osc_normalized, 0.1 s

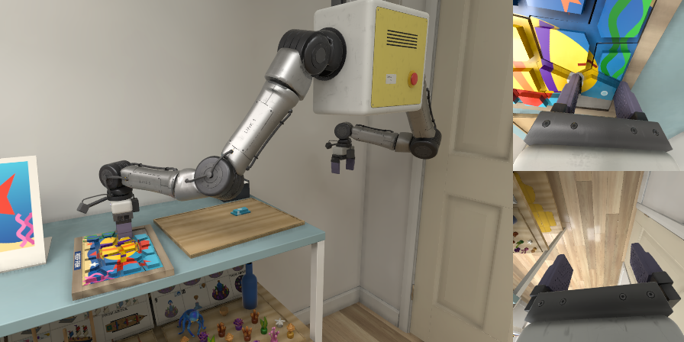R 338 -356 940, 0 0 -100, 0 -100 0, 94. L 418 597 892, 0 0 -100, 97 -25 0, 57. Base. Camera -565 892 1287, 75 -62 -23, -64 -77 -2

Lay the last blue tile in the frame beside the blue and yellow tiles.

[0.000, 0.000, 0.000, 0.000, 0.000, 0.000, -1.00, 0.000, 0.000, 0.000, 0.000, 0.000, 0.000, -0.36, 0.000, 0.000, 0.000]
